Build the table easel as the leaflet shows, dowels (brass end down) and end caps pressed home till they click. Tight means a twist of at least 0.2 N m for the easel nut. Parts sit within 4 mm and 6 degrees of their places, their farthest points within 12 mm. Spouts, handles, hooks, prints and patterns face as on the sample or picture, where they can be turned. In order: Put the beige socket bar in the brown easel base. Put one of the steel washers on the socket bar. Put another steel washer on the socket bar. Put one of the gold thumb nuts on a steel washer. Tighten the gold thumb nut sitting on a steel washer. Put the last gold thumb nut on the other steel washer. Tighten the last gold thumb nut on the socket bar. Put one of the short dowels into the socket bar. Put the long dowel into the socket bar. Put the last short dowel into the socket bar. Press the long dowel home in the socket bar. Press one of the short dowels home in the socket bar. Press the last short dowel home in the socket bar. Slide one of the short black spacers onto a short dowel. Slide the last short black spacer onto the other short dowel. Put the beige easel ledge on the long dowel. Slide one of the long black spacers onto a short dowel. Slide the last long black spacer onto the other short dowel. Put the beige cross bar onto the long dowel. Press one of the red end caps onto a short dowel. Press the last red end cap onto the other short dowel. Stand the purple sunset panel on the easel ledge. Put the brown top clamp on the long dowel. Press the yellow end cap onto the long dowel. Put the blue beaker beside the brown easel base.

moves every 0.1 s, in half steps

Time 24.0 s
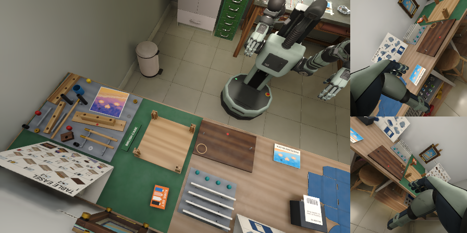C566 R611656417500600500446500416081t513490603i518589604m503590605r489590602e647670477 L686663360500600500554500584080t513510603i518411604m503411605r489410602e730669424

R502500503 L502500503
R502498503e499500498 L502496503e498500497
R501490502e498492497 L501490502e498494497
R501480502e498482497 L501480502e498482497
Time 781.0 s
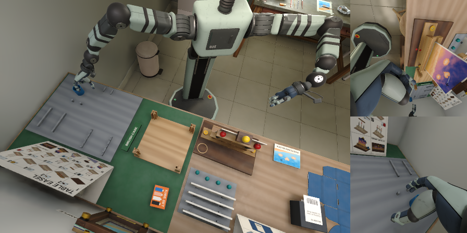C566 R381705386505595470402500483065t512501604i520578605m506578605r492534556e453610408 L623670342413503452510403476000t518463568i514460605m505463563r492466556e691629425

R422524558497524501500
R422524556497524501500
R424522557497524501500e471564525
R428520554497522501500e475566525
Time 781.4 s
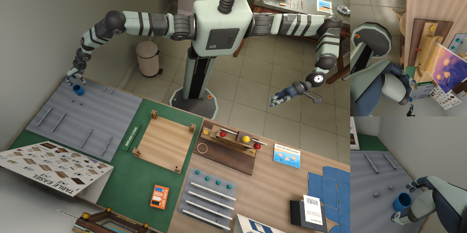C566 R366709397501595468400500498065t512501604i520578605m506578605r492534556e446622415 L623670342413503452510403476000t518463568i514460605m505463563r492466556e691629425

R436518548497520501500
R452514535497514501500
R470508522499508502500
R487500511499504502500
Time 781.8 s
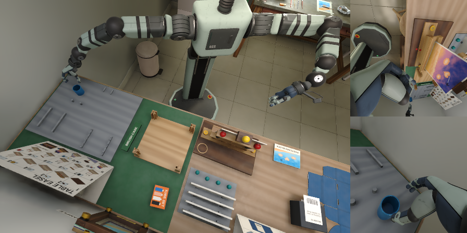C566 R355713404497594467400500509065t512501604i520578605m506578605r492534556e442633420 L623670343413503452510403477000t518463568i514460605m505463563r492466556e691629425

hold
hold
hold
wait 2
R504498502
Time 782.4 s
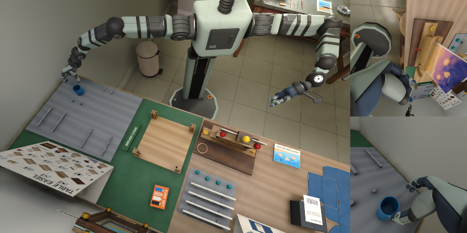C566 R354713404497594467400500509065t512501604i520578605m506578605r492534556e442634421 L623670342413503452510403476000t518463568i514460605m505463563r492466556e691629425

R506498501
hold
hold
hold
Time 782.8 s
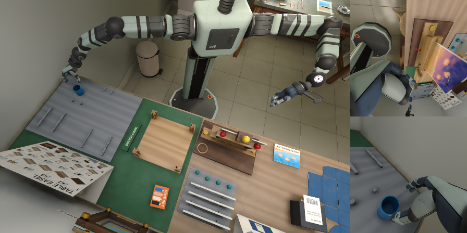C566 R355713404497594467400500509065t512501604i520578605m506578605r492534556e442633420 L623670342413503452510403476000t518463568i514460605m505463563r492466556e691629425

R501504498
R503514495
R506528489497502501500
R507536488
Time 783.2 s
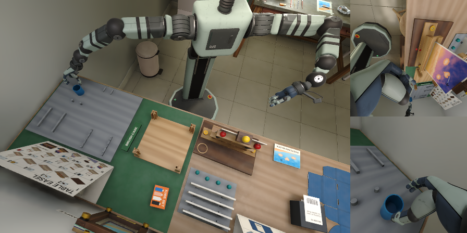C566 R356717402496594466401500510065t512501604i520578605m506578605r492534556e442635421 L623670342413503452510403476000t518463568i514460605m505463563r492466556e691629425

R508540486
R507538488
R505530491498500499500
R502522496
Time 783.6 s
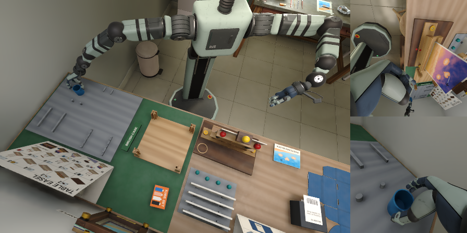C566 R356725400496594465401500510065t512501604i520578605m506578605r492534556e441641423 L623670342413503452510403476000t518463568i514460605m505463563r492466556e691629425

R501514498
R500506500
R502502501
hold
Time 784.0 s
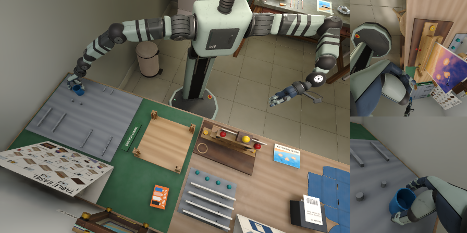C566 R356727399496594465401500510065t512501604i520578605m506578605r492534556e441643424 L623670342413503452510403476000t518463568i514460605m505463563r492466556e691629425

hold
Rt500503500i500498500m500498500
Rt500506500i500494500m500495500
hold
Rt500506500i500494500m500495500
Rt500505500i500494500m500495500
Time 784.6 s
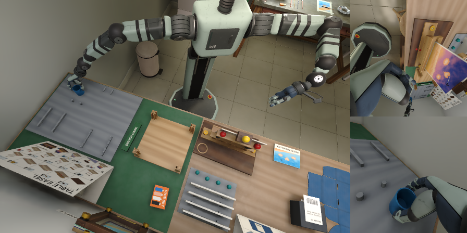C566 R356727399496594465401500510055t512505604i520572605m506574605r492534556e441643424 L623670342413503452510403476000t518463568i514460605m505463563r492466556e691629425

Rt500505500i500495500m500495500
Rt500505500i500495500m500495500
Rt500505500i500495500m500495500
Rt500499500i499500500m500495500
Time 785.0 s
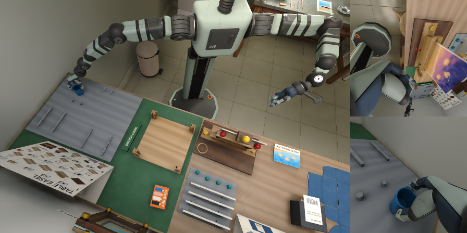C566 R356727399496594465401500510045t512510604i520567605m506568605r492534556e441643424 L623670342413503452510403476000t518463568i514460605m505463563r492466556e691629425

Rt501505500i499498500m500499500r500500499
Rt501511499i499496499m500497499r500500498
Rt501517498i500493499m500496499r500500497
Rt501515498m499494499
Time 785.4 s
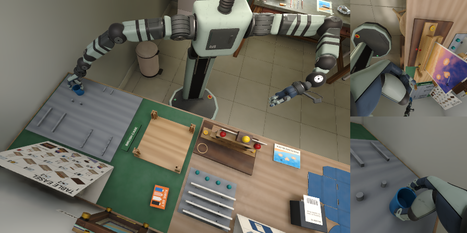C566 R356727399496594465401500510044t513511604i520567605m506568605r492534554e441643424 L623670342413503452510403476000t518463568i514460605m505463563r492466556e691629425

R502494501t501515498i499492499m499493499r500500498
R502490501m500492499r500500498
R501480503r500500498
R503472504r500500498
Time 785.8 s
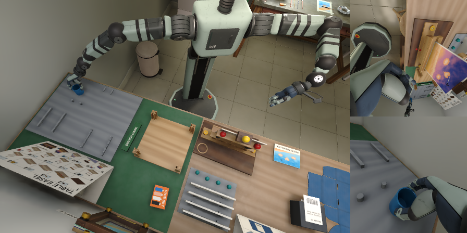C566 R356725399496594465401500510043t513511604i520566605m505567605r492534552e441642423 L623670342413503452510403476000t518463568i514460605m505463563r492466556e691629425

R501462503
R502460501r500500498
R502466501
R503478504
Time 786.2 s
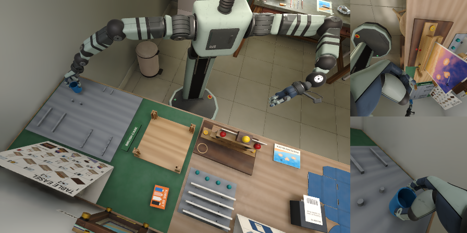C566 R356718399496594465401500510043t513511604i520566605m506567605r492534549e442636420 L623670342413503452510403476000t518463568i514460605m505463563r492466556e691629425

R503488504t500515498r500501498
R501494503
hold
hold
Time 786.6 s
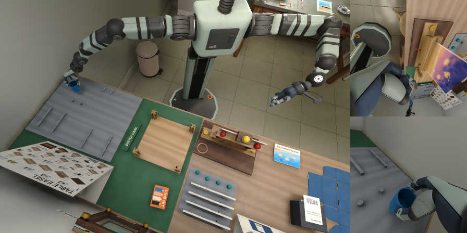C566 R356717399496594465401500510043t512511604i520566605m506567605r492535548e442635420 L623670342413503452510403476000t518463568i514460605m505463563r492466556e691629425

R515494492500496500500t501515498r500501499
R530490482500492500500
R553484465499484502500
R571480452499478502500
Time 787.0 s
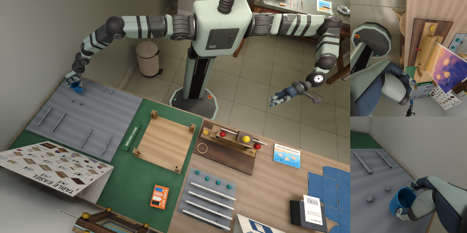C566 R360716397498594465400500506043t512511604i520566605m506567605r492536547e444629416 L623670342413503452510403477000t518463568i514460605m505463563r492466556e691629425

R584476445502476501500
R586474444502476501500
R587474442500474500500
R585476443500474500500e529452475
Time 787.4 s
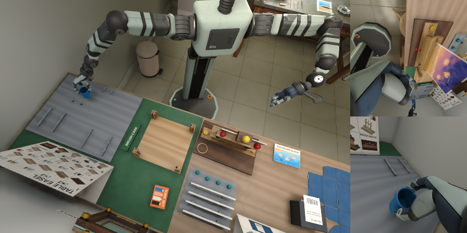C566 R380711383503594466401499486043t512511604i520566605m506567605r492536547e450617408 L623670342413503452510403476000t518463568i514460605m505463563r492466556e691629425

R586476441500474500500
R586476441500474500500
R587476440501474498500
R587478440501474498500
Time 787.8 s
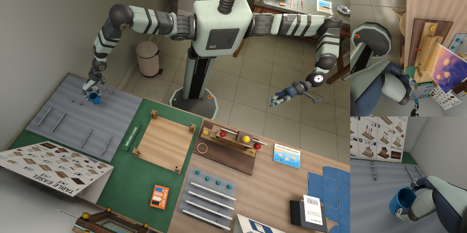C566 R398706370510594467405499468043t512511604i520566605m506567605r492536547e457607402 L623670342413503452510403476000t518463568i514460605m505463563r492466556e691629425

R586482446500474500500
R586488449500474500500 L501500503
R586492453500474500500
R586496453500476500500
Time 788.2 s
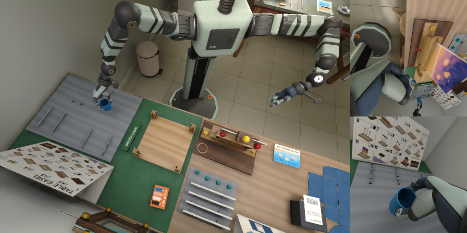C566 R417704359515594470413499451043t512511604i520566605m506567605r492536547e465602397 L623670342413503452510403476000t518463568i514460605m505463563r492466556e691629425

R586498453500476500500
R586500453500476500500
R585500455500476500500
R585498455500476500500
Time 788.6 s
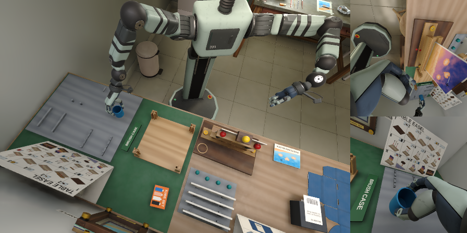C566 R435704349520594474423498436043t512511604i520566605m506567605r492536547e471599392 L623670342413503452510403476000t518463568i514460605m505463563r492466556e691629425

R589498457500476500500
R589498461500476500500
R590498462500476500500
R591498465500476500500
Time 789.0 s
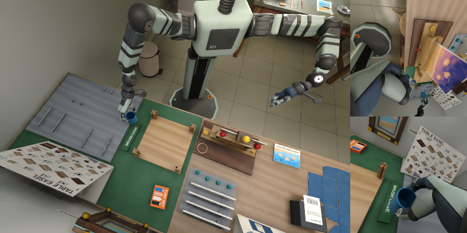C566 R454704340524595478435498424043t512511604i520566605m506567605r492536547e479597387 L623670342413503452510403476000t518463568i514460605m505463563r492466556e691629425

R593500466500476500500
R593498466500476500500
R593498466500476500500
R593498466500476500500
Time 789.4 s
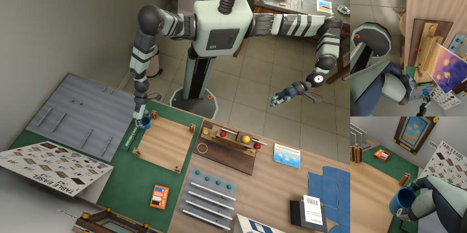C566 R474704332527595483450498413043t512511604i520566605m506567605r492536547e488596383 L623670342413503452510403476000t518463568i514460605m505463563r492466556e691629425

R593500466500476500500
R594498464500476500500
R591498465500476500500
R591498465500476500500
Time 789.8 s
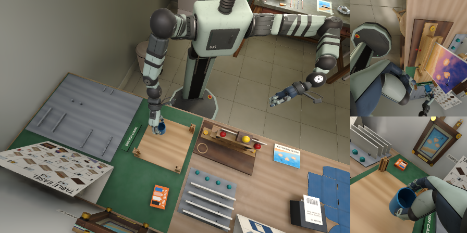C566 R492704325529595487464499407043t512511604i520566605m506567605r492536547e498596378 L623670342413503452510403476000t518463568i514460605m505463563r492466556e691629425

R590500467500476500500
R593500466500476500500
R591498465500476500500
R591500465500476500500
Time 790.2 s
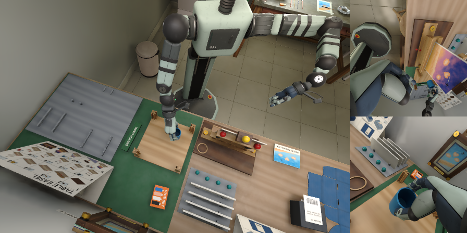C566 R515704317530595494483499401043t512511604i520566605m506567605r492536547e509597375 L623670342413503452510403476000t518463568i514460605m505463563r492466556e691629425

R590508467500478500500
R588516470500478500500
R585530473500478500500
R583544476500480500500
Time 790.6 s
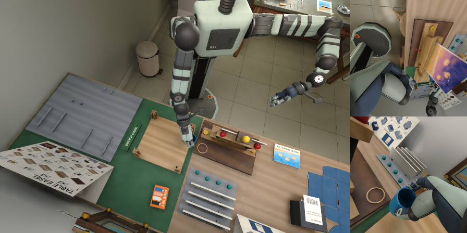C566 R534708310531595499500499400043t512511604i520566605m506567605r492536547e518603371 L623670342413503452510403477000t518463568i514460605m505463563r492466556e691629425

R577550480498482499500
R568548482498482499500
R552536487500486500500
R535522494500492500500
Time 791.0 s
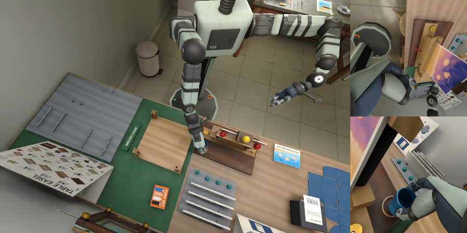C566 R549718306530595503513500401043t512511604i520566605m506567605r492536547e524614366 L623670342413503452510403476000t518463568i514460605m505463563r492466556e691629426

R513508498t502515498m499492498r500501500
R502502501
hold
hold
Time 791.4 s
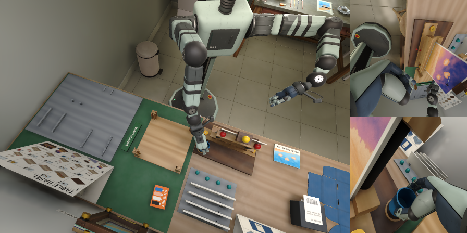C566 R551719306530595503513499401043t513511604i519566605m505567605r492537547e525616366 L623670342413503452510403477000t518463568i514460605m505463563r492466556e691629426

hold
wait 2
R495498502
hold
hold
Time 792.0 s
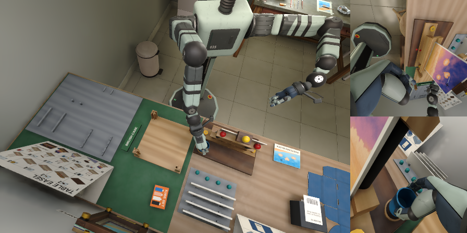C566 R551719306530595503513499401043t513511604i519566605m505567605r492537547e525616366 L623670342413503452510403476000t518463568i514460605m505463563r492466556e691629426

hold
R499502502
R498504504
R498508504499498497500t500515498m501493498
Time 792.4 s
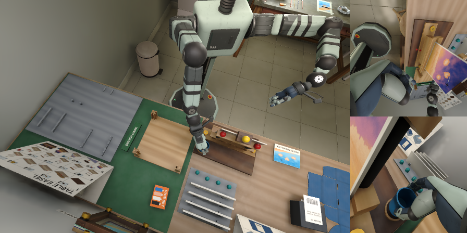C566 R551720306531595503514499401043t513511604i519566605m505567605r492537547e525616366 L623670342413503452510403476000t518463568i514460605m505463563r492466556e691629426

R498510504
R498510504
R498506504501500498500
R498502504
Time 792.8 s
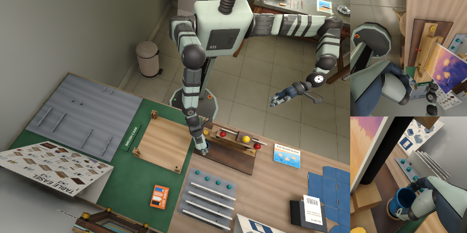C566 R551722306532595504514499401043t512511604i520566605m506567605r492537547e524618365 L623670342413503452510403476000t518463568i514460605m505463563r492466556e691629426

hold
hold
R496500503
R496504503501500498500
R496506503
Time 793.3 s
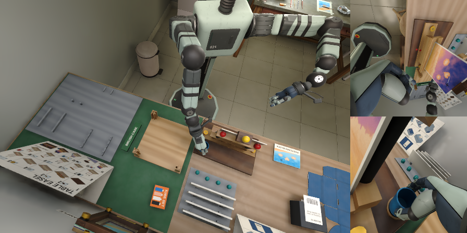C566 R551723306533594504514499401043t512511604i520566605m506567605r492537547e524619364 L623670342413503452510403477000t518463568i514460605m505463563r492466556e691629426

R498508504
R498508504
R499508502
R497508501
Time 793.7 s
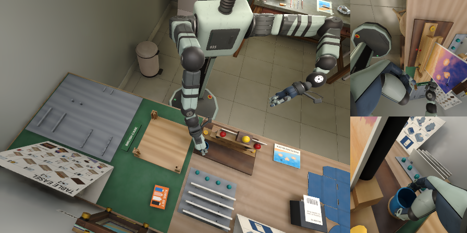C566 R551725306533594504514499401043t512511604i520566605m506567605r492537547e524620364 L623670342413503452510403477000t518463568i514460605m505463563r492466556e691629426

R497508501
R498508504
hold
R496498503
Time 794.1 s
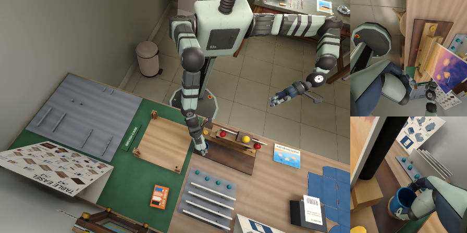C566 R551725306533594504514499401043t513511604i520566605m506567605r492537547e524621364 L623670342413503452510403477000t518463568i514460605m505463563r492466556e691629425

R496498503
hold
hold
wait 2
R498500504t499508499i500496500m500496499
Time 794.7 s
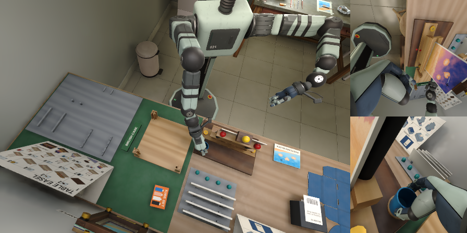C566 R551725306533594504514500401043t513511604i520566605m506567605r492537547e524621364 L623670342413503452510403476000t518463568i514460605m505463563r492466556e691629425

Rt501500500i500499500m500499500
Rt500499500i500501500m500501500
Rt500499500
Rt500499500i500501500m500501500
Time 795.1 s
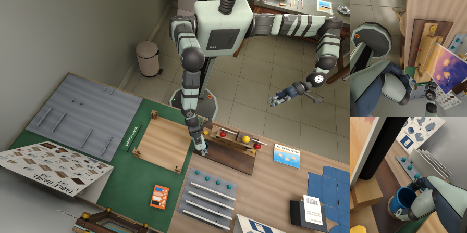C566 R551725306533594504514500401046t513510604i520568605m506569605r492537547e524620364 L623670342413503452510403476000t518463568i514460605m505463563r492466556e691629426

Rt500499500i500501500m500501500
Rt500495500i500505500m500505500
Rt500492500i499510500m500509500r500499504
Rt500493500i500508500
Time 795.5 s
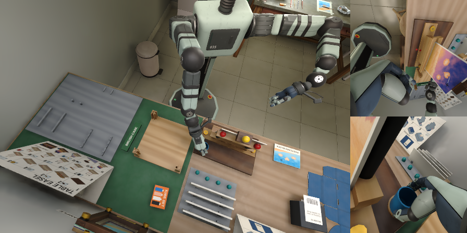C566 R551725306533594504514500401055t513506604i520573605m506573605r492536547e524621364 L623670342413503452510403476000t518463568i514460605m505463563r492466556e691629426

Ri500504500m500504500r500499504
Rr500499504
Rm499499500r500499504
R497494501r500499504
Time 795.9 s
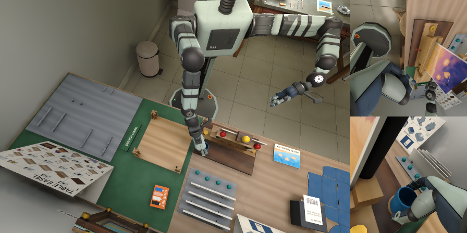C566 R551725306533594504514500401063t513502604i520577605m506578605r492535553e524621364 L623670342413503452510403477000t518463568i514460605m505463563r492466556e691629426

R495486502
R490474502
R484462500
R478456504
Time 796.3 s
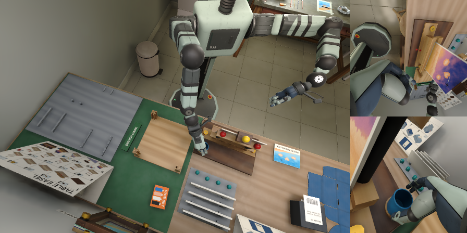C566 R549720306533594504514500401063t513502604i520577605m505577605r492534555e523617365 L623670342413503452510403476000t518463568i514460605m505463563r492466556e691629426

R474454506
R469454511
R466456513
R463460514
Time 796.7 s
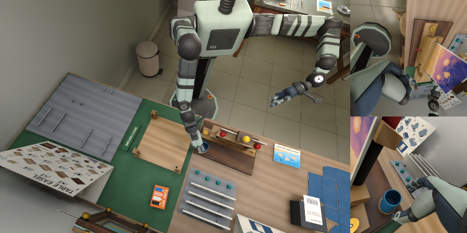C566 R544711308533594504514499401063t513502604i520577605m505577605r492534555e519608368 L623670342413503452510403477000t518463568i514460605m505463563r492466556e691629426

R462460516501500498500
R462462516
R462462516
R469468515
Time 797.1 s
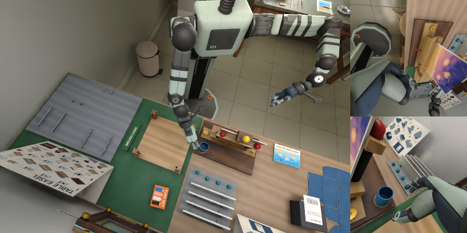C566 R536703311533594504514500401063t513502604i520577605m505577605r492534555e514601372 L623670342413503452510403476000t518463568i514460605m505463563r492466556e691629426

R478476511
R487488507
R494494503
hold
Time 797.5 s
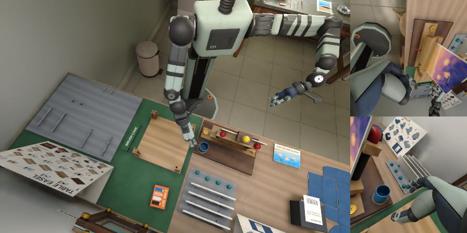C566 R533700312533594504514500401063t513502604i520577605m505577605r492534555e512599374 L623670342413503452510403477000t518463568i514460605m505463563r492466556e691629425

hold
hold
hold
hold
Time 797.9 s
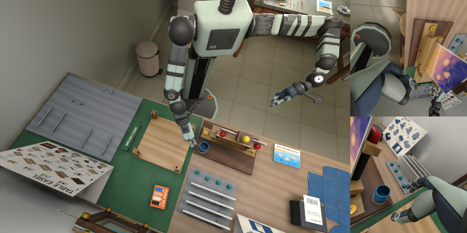C566 R533700312533594505514500401063t513502604i520577605m505577605r492534555e512599374 L623670342413503452510403476000t518463568i514460605m505463563r492466556e691629425

hold
hold
hold
hold
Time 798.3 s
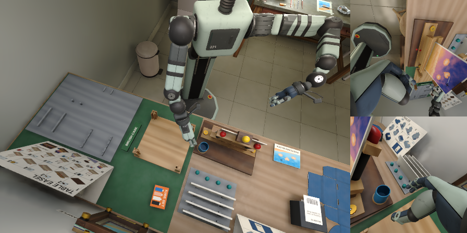C566 R533700312533594505514500401063t513502604i520577605m505577605r492534555e512599374 L623670342413503452510403476000t518463568i514460605m505463563r492466556e691629425

done
